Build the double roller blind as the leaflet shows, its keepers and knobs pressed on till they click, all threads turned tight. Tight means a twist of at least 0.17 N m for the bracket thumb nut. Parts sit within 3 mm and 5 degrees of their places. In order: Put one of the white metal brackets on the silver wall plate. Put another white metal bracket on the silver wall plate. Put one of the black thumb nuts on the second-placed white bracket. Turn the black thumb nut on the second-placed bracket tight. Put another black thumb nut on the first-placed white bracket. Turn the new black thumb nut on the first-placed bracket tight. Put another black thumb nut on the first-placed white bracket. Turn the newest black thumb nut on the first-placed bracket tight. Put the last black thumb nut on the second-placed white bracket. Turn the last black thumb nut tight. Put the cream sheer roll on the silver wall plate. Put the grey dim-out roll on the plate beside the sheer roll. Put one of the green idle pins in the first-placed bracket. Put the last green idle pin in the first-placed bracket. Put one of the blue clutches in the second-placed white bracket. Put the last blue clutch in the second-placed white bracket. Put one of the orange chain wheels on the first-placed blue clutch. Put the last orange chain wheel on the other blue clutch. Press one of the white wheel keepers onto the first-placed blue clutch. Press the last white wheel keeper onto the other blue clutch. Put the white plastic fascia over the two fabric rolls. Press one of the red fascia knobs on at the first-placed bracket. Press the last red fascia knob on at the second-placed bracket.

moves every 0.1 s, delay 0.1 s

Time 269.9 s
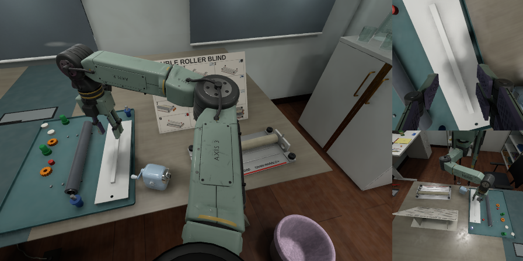C545 R422611368500600501600500494050e507560339 E502545

R444514498500484500500
R445516499500485501500
R450517499500486501500
R461514499501489501500
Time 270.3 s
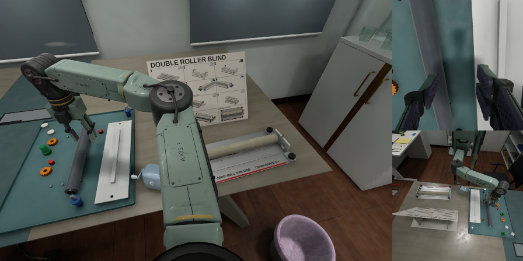C545 R399618367500600499599500516050e484563338 E502545

R475510500501493500500
R487505501501496500500
hold
R500500500500500501500
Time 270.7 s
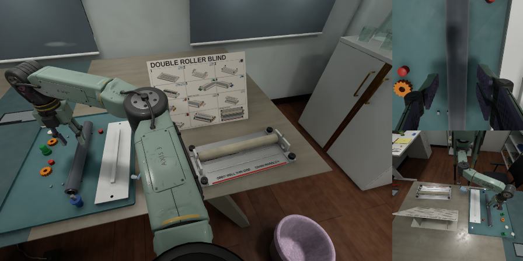C545 R392620367501600500597499523050e476565336 E502545

hold
R500502500
R500510501501500498500
R500519500501500496500
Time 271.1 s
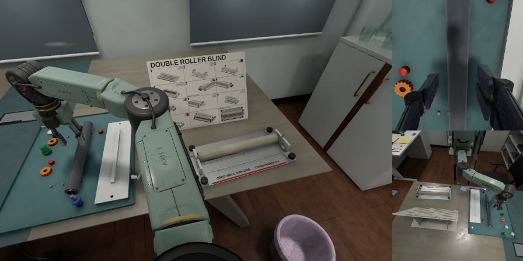C545 R392622367501600500597499523050e476565336 E502545

R499522500501500496500
R500520500
R500517500
R500515500
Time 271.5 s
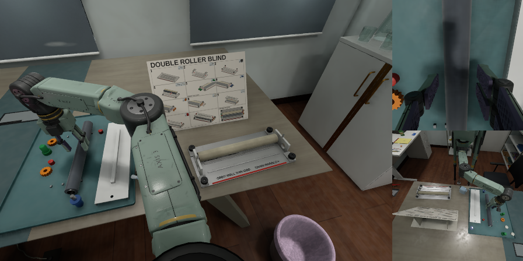C545 R392630367505600501597495523050e474569335 E502545

R500514500
R500512500
R500507500
hold
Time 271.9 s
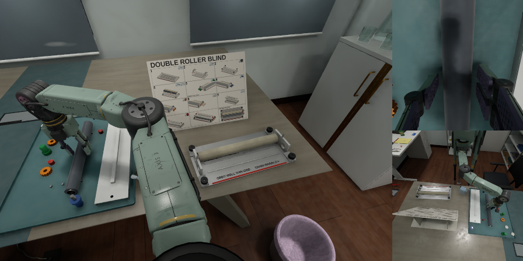C545 R391635367505600501597495523050e474572335 E502545

hold
R500500501500500500460
R500500501500500500460
R500500500500500500460
R500500499500500500460
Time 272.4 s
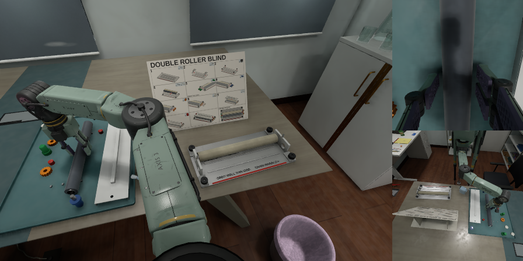C545 R392635367505600501597495523043e474572335 E502545

R500500500500500500460
hold
hold
hold
